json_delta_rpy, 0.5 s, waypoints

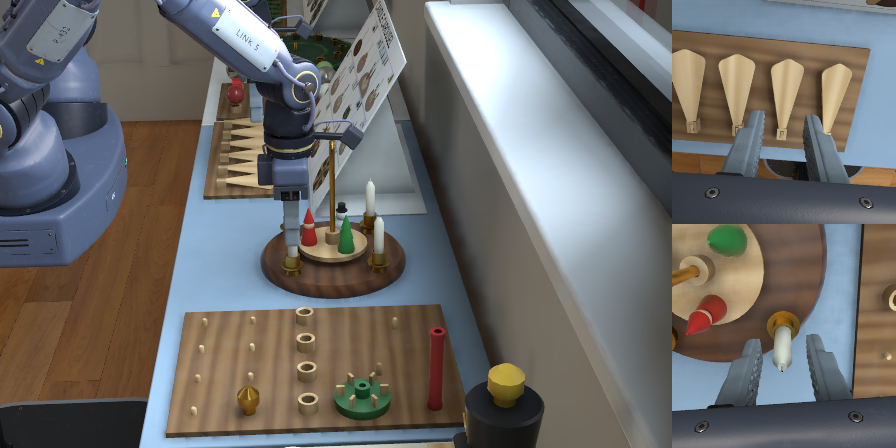R 448 -216 89, 0 0 -100, -1 -100 0, 34. L 394 185 124, 0 0 -100, 0 -100 0, 30. Base. Camera 442 -1519 743, 5 90 -44, 100 -6 -1

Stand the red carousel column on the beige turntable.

{"right": {"position": {"x": 17.5, "y": -40.4, "z": 63.3}, "rotation": {"roll": 0.2, "pitch": -1.1, "yaw": 0.1}}, "left": {"position": {"x": 0.0, "y": 0.1, "z": 0.0}}, "base": {"forward": 0.0, "left": -0.2, "turn_left": 0.0}}
